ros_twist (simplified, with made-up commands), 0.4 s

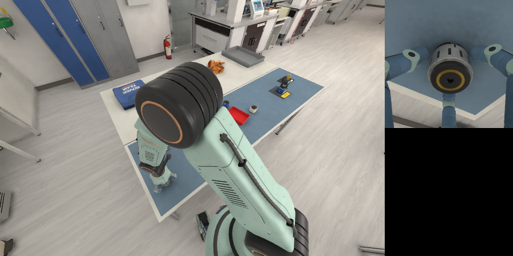R 276 273 27, 0 0 -100, -92 -38 0, 58, tips 0 -37 147, 33 19 147, -32 19 147. Base. Camera 44 188 730, 59 -18 -79, -29 -96 0

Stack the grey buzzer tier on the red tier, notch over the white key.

twist: {linear: {x: 0.000, y: 0.000, z: 0.000}, angular: {x: 0.00, y: 0.00, z: 0.00}}
gripper: {position: 0.030}
thumb: {thumb_x: 0.000, thumb_y: 0.024, thumb_z: -0.009}
index: {index_x: -0.031, index_y: -0.019, index_z: -0.014}
middle: {middle_x: 0.031, middle_y: -0.018, middle_z: -0.014}
cmd_vel: {linear: {x: 0.000, y: 0.000}, angular: {z: 0.000}}
